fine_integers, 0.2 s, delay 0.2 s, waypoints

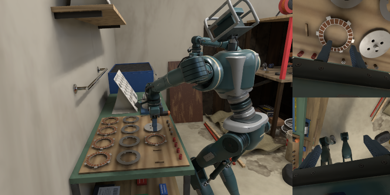R 388 -154 287, 0 0 -100, 0 -100 0, 110. L 169 456 83, 0 0 -100, 82 -58 0, 47. Base. Camera -530 1033 536, 76 -58 -30, -62 -79 -5
38762,-15398,28692,-31382,23,-22,11000,16917,45643,8339,-27889,-14400,30,4712,0,0,0

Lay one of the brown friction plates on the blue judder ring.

38773,-15381,28667,-31390,23,-23,11000,15444,46582,7057,-27860,-14400,56,4712,19,47,-3
